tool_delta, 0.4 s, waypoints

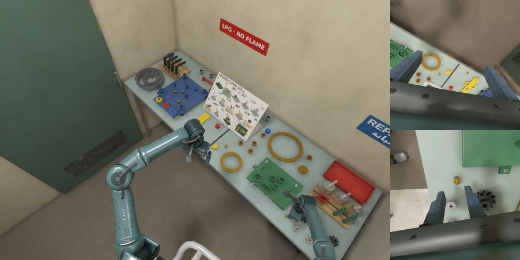R 489 1226 284, 0 100 0, 59 0 81, 34. L -14 868 446, 0 100 0, -89 0 46, 110. Base. Camera 2153, -1 83 56, 100 2 0

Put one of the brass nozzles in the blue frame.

R500505568500500502500 L500500500
